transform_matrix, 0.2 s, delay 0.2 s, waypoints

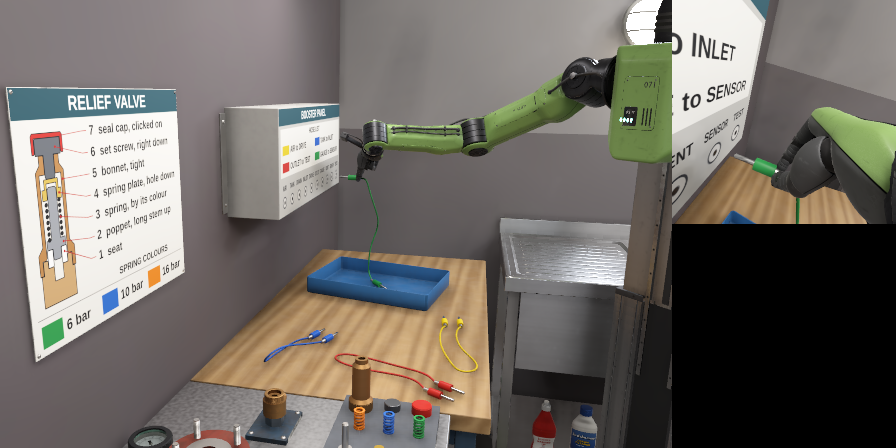R 339 -753 349, 2 -47 -88, -70 -64 33, 0, tips 16 38 124, 16 56 125, 7 44 65, -10 42 57. Base. Camera 1289 779 599, -48 -85 -22, -87 49 1
matrix: 0.718 -0.696 0.020 0.339 -0.607 -0.640 -0.471 -0.753 0.340 0.326 -0.882 0.349; gripper: 0.000; thumb: 0.016 0.038 0.124; index: 0.016 0.056 0.125; middle: 0.007 0.044 0.065; ring: -0.010 0.042 0.057
base: 0.000 0.000 0.000

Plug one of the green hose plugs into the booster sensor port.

matrix: 0.742 -0.669 0.036 0.343 -0.575 -0.664 -0.478 -0.756 0.344 0.334 -0.878 0.348; thumb: 0.016 0.045 0.122; index: 0.017 0.051 0.124; ring: -0.010 0.042 0.058
base: 0.000 0.000 -0.001
